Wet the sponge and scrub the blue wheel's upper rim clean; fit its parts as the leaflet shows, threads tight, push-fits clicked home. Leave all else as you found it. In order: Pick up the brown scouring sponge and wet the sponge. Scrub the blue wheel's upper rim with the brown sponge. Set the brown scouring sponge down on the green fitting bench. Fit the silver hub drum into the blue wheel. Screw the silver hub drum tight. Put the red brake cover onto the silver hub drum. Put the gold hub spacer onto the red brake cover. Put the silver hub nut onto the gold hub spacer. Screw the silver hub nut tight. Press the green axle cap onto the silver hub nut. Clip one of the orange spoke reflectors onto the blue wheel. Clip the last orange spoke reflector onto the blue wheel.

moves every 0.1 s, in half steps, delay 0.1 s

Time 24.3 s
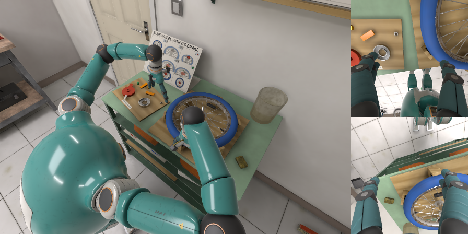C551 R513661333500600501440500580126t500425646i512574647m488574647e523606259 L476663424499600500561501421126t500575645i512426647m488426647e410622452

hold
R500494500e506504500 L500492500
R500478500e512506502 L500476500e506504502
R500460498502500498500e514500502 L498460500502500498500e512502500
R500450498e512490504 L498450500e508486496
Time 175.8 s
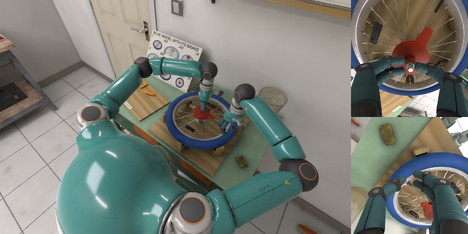C551 R562667365499600500401499487013t500484646i512515647m488514647e587622296 L534670400500600500500500400017t500518630i512483631m488484631e462618419

L500500500500398500500
L500500500498398500500
L500502500498398500500
L500500500500400502500
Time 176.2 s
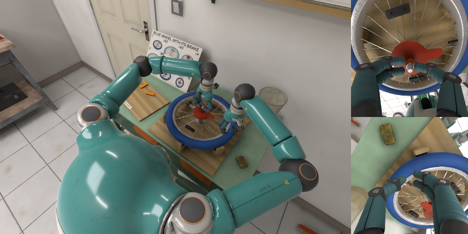C551 R562667365499600500401499487013t500484646i512515647m488514647e587622296 L534670401500600500570500429017t500518630i512483631m488484631e462617419

L500498500500400502500
L500500500498398500500
L500500500498398500500
L500500500498398500500
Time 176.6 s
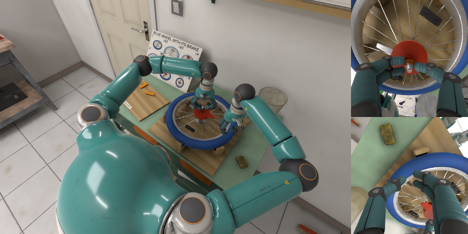C551 R562667365499600500401499487013t500484646i512515647m488514647e587622296 L534670400500600500600500497017t500518630i512483631m488484631e462616419

L500500500500398500500
L500500500500398502500
L500500500498398500500
L500500500498398500500e500486498
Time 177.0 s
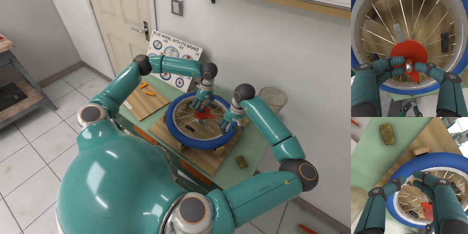C551 R562667365499600500401499487013t500484646i512515647m488514647e587622296 L534670400500600500573500568017t500518630i512483631m488484631e462615419

L500500500498398500500
L500500500500398500500
L500502500498398502500
L500500500498400500500
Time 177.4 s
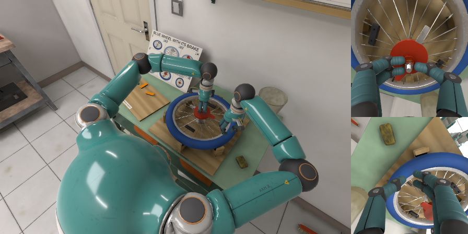C551 R562667365499600499401499487013t500484646i512515647m488514647e587622296 L534670400500600500504500600017t500518630i512483631m488484631e462613419

L500500500500410500500
L500500500500426500500t500496500i500505500m500504500
L500498500498456500500t500495500m500505500
Li500505500m500505500
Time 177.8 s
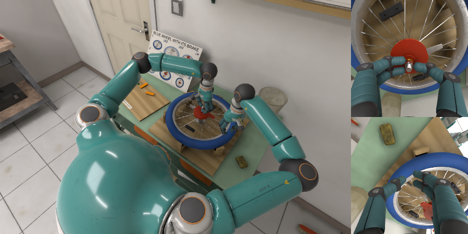C551 R562667365499600500401499487013t500484646i512515647m488514647e587622296 L534670401500600500452500588011t500515630i512487631m488487631e461612418

L500500500t500501500i500505500m500505500
Li500505500m500505500
Li500500499m500505500
Lm500505499
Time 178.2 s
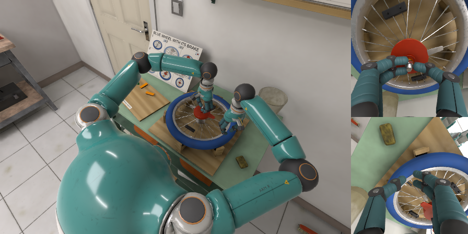C551 R562667365499600500401499487013t500484646i512515647m488514647e587622296 L535670400501600500452500588008t500516630i512490631m488491631e461612418

Lt500497499i500502499m500501499
Lt500495498i500505499m500502498
L500500500500518500500t500497499i500504499m500501499
L500500500502548500500t500497498i500504498m500502498
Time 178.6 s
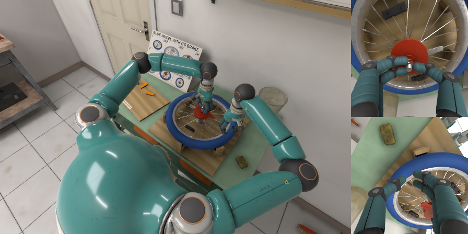C551 R562667365499600500401499487013t500484646i512515647m488514647e587622296 L534670400500600500457500590006t500515630i512490631m488492631e462612418

L500500500502574500500i500504498
L500500502500592500500
L500500502500600500500t500496498i500505498m500503499
L500500502502600498500
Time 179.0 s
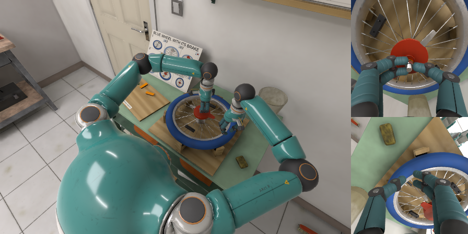C551 R562667365499600500401499487013t500484646i512515647m488514647e587622296 L535670400500600500521500598006t500514629i512490631m488492630e462614419

L500500502502600498500i500506497
L498500502502602500500
L498500502502602500500t500496498
L500500502502600500500t500495498i500506497m500504498
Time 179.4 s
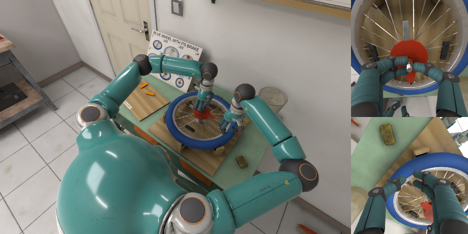C551 R562667365499600500401499487013t500484646i512515647m488514647e587622296 L535670400500600500583500556006t500514629i512490631m488492631e462616419

L500500502500600498500
L500500504500602498500i500507496
L500500504502602500500e498498500
L500500504502602500500
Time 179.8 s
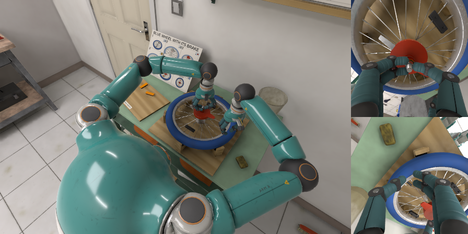C551 R562667365499600500401499487013t500484646i512515647m488514647e587622296 L534670400500600500598500482006t500514630i512491631m488492631e462616419

L500500504502602498500
L500500504500600498500
L500500504500600500500
L502500502502602500500
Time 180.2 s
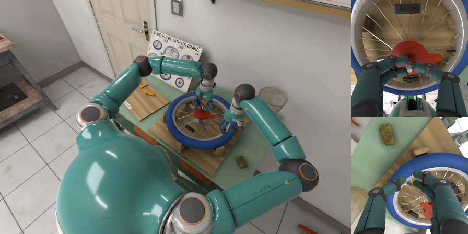C551 R562667365499600500401499487013t500484646i512515647m488514647e587622296 L534670400500600500558500419005t500515630i512491631m488493630e462618419

L502500502502602498500
L502500502500600498500
L502500502500602500500
L502500502500602500500
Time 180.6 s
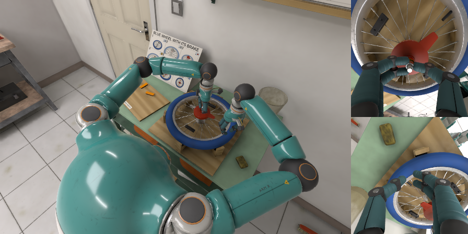C551 R562667365499600500401499487013t500484646i512515647m488514647e587622296 L534670400500600500494500400005t500515630i512491631m488493630e462618419

L500500502500602500500
L500500502502602498500
L500500502502602498500
L500500502500600500500
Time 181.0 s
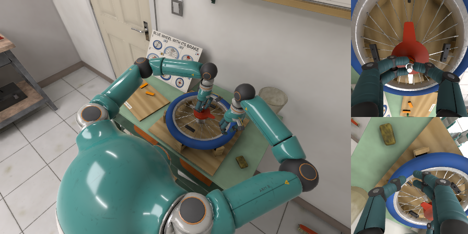C551 R562667365499600500401499487013t500484646i512515647m488514647e587622296 L534670400501600500419501441005t500515630i512491631m488493630e462620419

L500500502500594500500
L500500502502584500500e500494500
L500500502502562500500t500497498i500503498m500501499
L500498502500530500500t500501500i500501500m500501500
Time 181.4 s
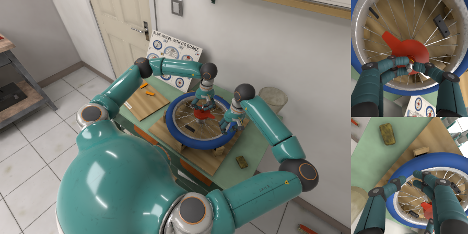C551 R562667365499600500401499487013t500484646i512515647m488514647e587622296 L534670400500600501400500498006t500515630i512491631m488493630e462619419

L500500502498490500500t500502500i500499500m500499500
L500500502498452500500t500503500i500497500m500497500
L500500502500422500500t500504500i500496500m500496500
L500500500500406502500t500504500i500493500m500492500
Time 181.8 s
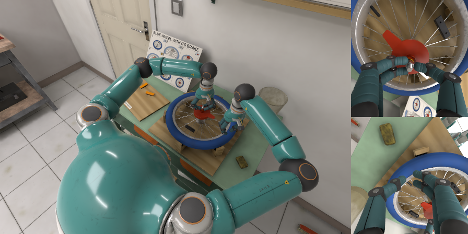C551 R562667365499600500401499487013t500484646i512515647m488514647e587622296 L534670401500600500405501468012t500518630i512488631m488490631e462619419

L500500500498402502500t500500499i500493499
L500500498498400500500i500496500
L500500500500398500500t500498500i500499500
L500500500500398500500i500501500
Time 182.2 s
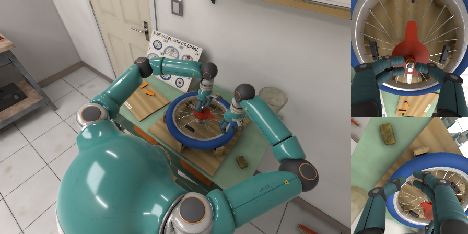C551 R562667365499600500401499487013t500484646i512515647m488514647e587622296 L534670401500600500454500411018t500518629i512482631m488484631e462619419

L500500500498400500500
L500500500498398500500
L500500500500398500500
L500500500500398500500
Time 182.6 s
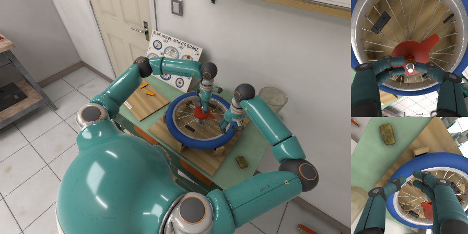C551 R562667365499600500401499487013t500484646i512515647m488514647e587622296 L534670400500600500528500404018t500518630i512483631m488484631e462618419

L500500500498398500500t500499499
L500500500498398500500
L500500500498398502500e500488498
L500500500498398502500
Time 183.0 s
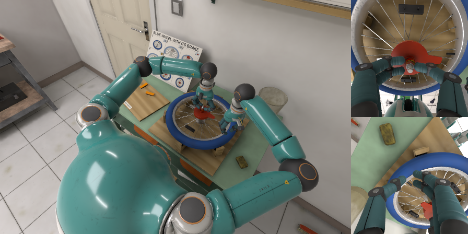C551 R562667365499600500401499487013t500484646i512515647m488514647e587622296 L534670400500600500587500452017t500518629i512483631m488483631e462617419

L500500500500398500500
L500500500500400500500
L500500500498398500500
L500500500498398500500
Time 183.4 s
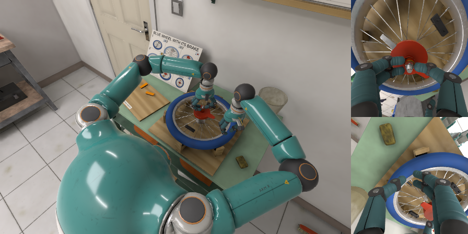C551 R562667365499600499401499487013t500484646i512515647m488514647e587622296 L534670400500600500596500527017t500517629i512483631m488483631e462616419

L500500500498400500500
L500500500498398500500
L500500500498398502500
L500498500500400502500
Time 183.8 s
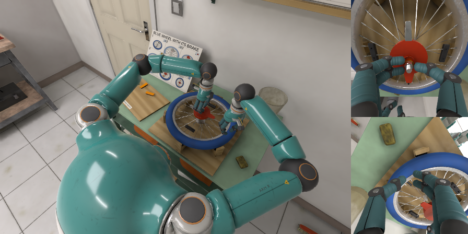C551 R562667365499600500401499487013t500484646i512515647m488514647e587622296 L534670400501600500558500581017t500517629i512483631m488483631e461615419

L500500500500398502500
L500500500498398500500
L500500500498404500500
L500500500500414500500
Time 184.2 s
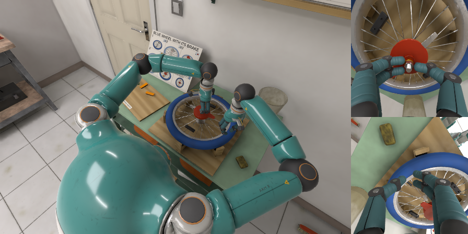C551 R562667365499600500401499487013t500484646i512515647m488514647e587622296 L534670401500600500477500597017t500517629i512483631m488483631e462614419

L500500500500440500500t500495501i500505500m500505500
L500500500500474500500
Lt500496500i500505500m500505500
Lt500502500i500505500m500505500
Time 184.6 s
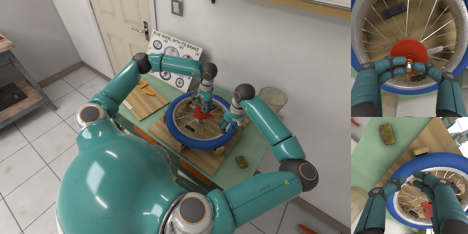C551 R562667365499600500401499487013t500484646i512515647m488514647e587622296 L534670401500600500451500587009t500514630i512488631m488488631e462613419

Li500505500m500503500
Lt500499499i500501499m500501499
Lt500496498i500501499m500501499
R500506500 L500500502500518500500t500495497i500501498m500501498
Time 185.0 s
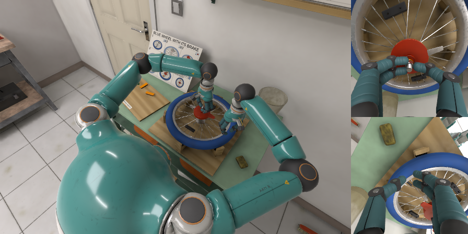C551 R562667365499600500401499487013t500484646i512515647m488514647e587622296 L534670400500600500452500588008t500515630i512490631m488489631e462613418

R500516500 L500500500500550500500t500496498
R502524500 L500500500500576500500t500496498i500503498m500503498
R500526502 L500500500500592500500m500503499e500498500
R500526500 L500500500502602500500
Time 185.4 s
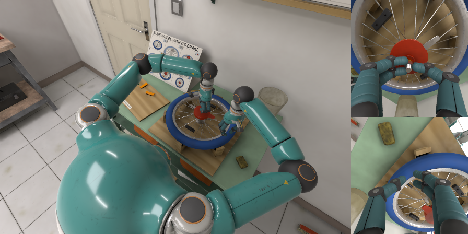C551 R562671365499600500401499487013t500484646i512515647m488514647e587625296 L534670401500600500502500600007t500513629i512489630m488490630e462614419

R500526500 L500498500502604498500
R500526500 L500498500500604498500i500504498
R498526500 L500500500502602500500t500496498m500503499
R500518500 L498500500502602500500t500495498m500504498
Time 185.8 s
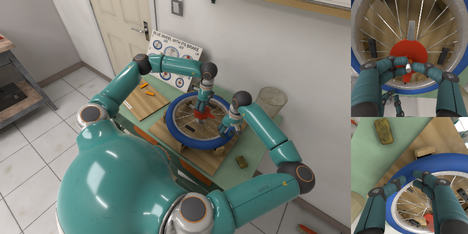C551 R562677365500600500401499487013t500484646i512515646m488514647e587627295 L535670400500600500572500569007t500513629i512490630m488490630e462615419

R500512500 L498500500500604500500i500504498
Ri500499500 L500500502500604500500
L500500502502604498500
L498500502502604498500
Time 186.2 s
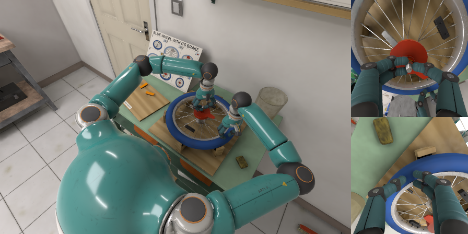C551 R562677365500600500401500487013t500484645i512515646m488514647e587627295 L535670400500600500600500497006t500514630i512490630m488490630e462617419

L498500502502604500500
Ri500499501 L500500502502604500500
L500500504500604500500
L500500504500604500500
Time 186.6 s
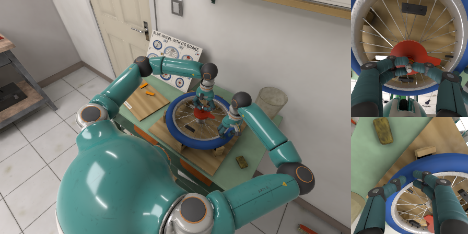C551 R562677365500600500401500487013t500484645i512515646m488514647e587627295 L535670400500600500575500434006t500514630i512490630m488490630e462618419

R500512500i500499501 L500498504500604500500e494498502
L500498504500604498500
L500500504502602498500
L500500504502604500500
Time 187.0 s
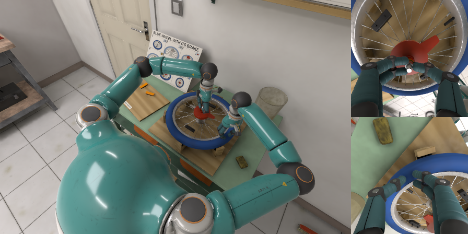C551 R562677365500600500401500487013t500484646i512514646m488514647e587627295 L534670400500600500496500400006t500514630i512490630m488491630e462618419

L500500504502604500500
L500500504500604500500
Rt500501500 L502500504500604500500
Ri500500501 L502500504500604500500
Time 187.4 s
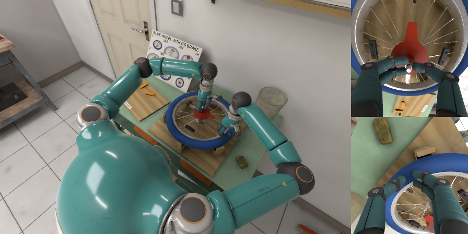C551 R562677365500600500401500487013t500484646i512514646m488514647e587627295 L534670400500600500426500433006t500514630i512490630m488491630e462619419

L502498504500602498500
L502498504502596498500
L502500504502588500500
Rt500502500 L502500502500562500500
